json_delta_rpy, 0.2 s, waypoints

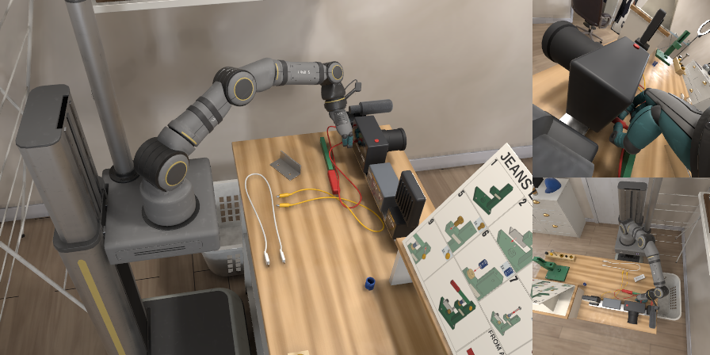R 585 171 54, 22 8 -97, -5 -99 -9, 1, tips 14 28 90, 15 46 92, 6 38 53. Base. Camera 162 -900 1030, 12 70 -70, 99 -17 0

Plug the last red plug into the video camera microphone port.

{"arm": {"position": {"x": -0.1, "y": -0.3, "z": -0.2}, "rotation": {"roll": 0.0, "pitch": 0.2, "yaw": -0.1}, "grip": 0.05, "thumb": {"thumb_x": -0.1, "thumb_y": -2.4, "thumb_z": 0.1}, "index": {"index_x": 0.0, "index_y": 2.4, "index_z": 0.0}, "middle": {"middle_x": 0.0, "middle_y": 0.8, "middle_z": -0.3}}, "base": {"forward": -0.2, "left": 0.0, "turn_left": 0.0}}
